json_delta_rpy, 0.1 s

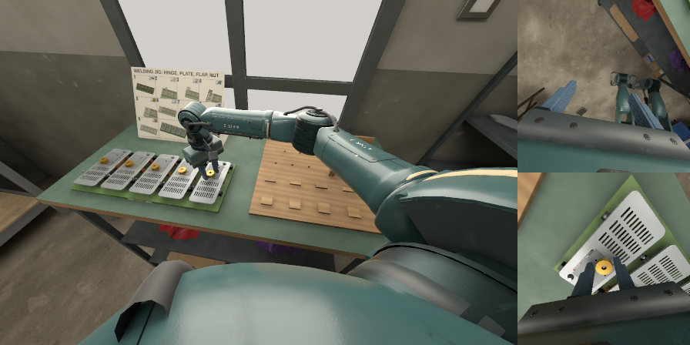R 549 -60 53, 0 0 -100, -37 93 0, 35. L 309 331 209, 0 0 -100, -5 -100 0, 94. Base. Head -25 46. Camera 102 -34 481, 63 -30 -72, -43 -90 0

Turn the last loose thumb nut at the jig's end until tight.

{"right": {"grip": 0.13}}
